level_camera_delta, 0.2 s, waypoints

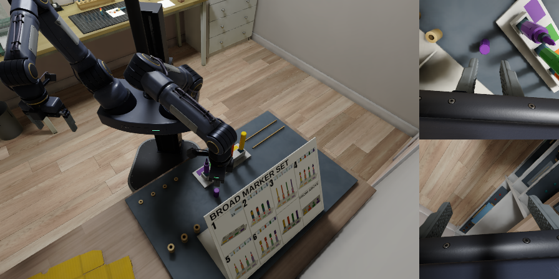R -518 649 564, 0 100 0, 100 0 -9, 110. L 40 757 424, 0 100 1, 16 -1 99, 31. Base. Camera 1726, 1 78 62, 100 -2 0

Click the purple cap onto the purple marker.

R500500500 L499536493499492499500 B500500500
